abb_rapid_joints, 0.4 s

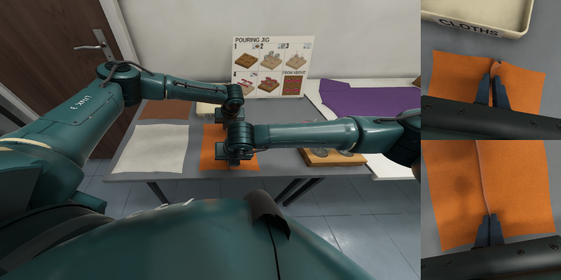R joints 86 11 -103 109 -119 76 -94, 402 42 16, 33 10 -94, 30 -95 0, 2. L joints 88 20 -104 83 69 -72 85, 567 90 16, 34 10 -94, 29 -96 0, 8. Torso joints 305. Base. Head 17 49. Camera 103 23 451, 63 19 -75, 29 -96 0
T_ROB_R: MoveAbsJ [86.5,11.4,-103.4,108.6,-118.5,75.6,-94.1], vmax, fine, tool0;
T_ROB_R: g_MoveTo 1.8;
T_ROB_L: MoveAbsJ [88.2,20.3,-103.9,82.9,69.1,-72.5,85.4], vmax, fine, tool0;
T_ROB_L: g_MoveTo 7.6;
Set_torso [305.4];
Set_base [0.0,0.0,0.0];
Set_head [17.1,48.7];

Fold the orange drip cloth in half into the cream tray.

T_ROB_R: MoveAbsJ [86.2,11.4,-103.7,108.3,-118.7,75.4,-94.2], vmax, fine, tool0;
T_ROB_R: g_MoveTo 0.8;
T_ROB_L: g_MoveTo 4.8;
Set_head [16.9,48.7];
